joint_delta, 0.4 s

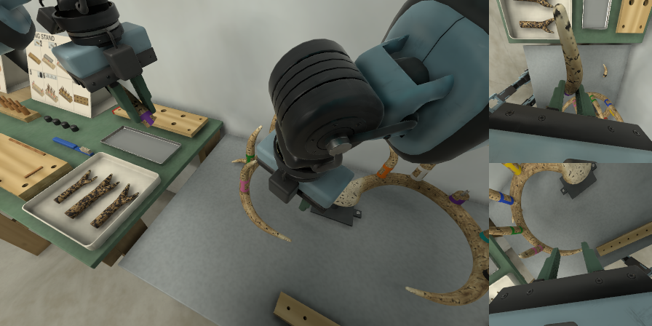R joints 142 25 -95 125 -83 91 -37, 398 -83 258, 25 -11 -96, -70 -71 -10, 41. L joints 135 39 -80 96 -79 103 -67, 518 187 348, 12 -4 -99, 79 -60 12, 21. Torso joints 393. Base. Head 0 46. Camera 200 0 537, 70 0 -72, 0 -100 0

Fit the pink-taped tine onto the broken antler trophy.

R457669507542530447421500 L499501499500499499499480 T501 B500500500
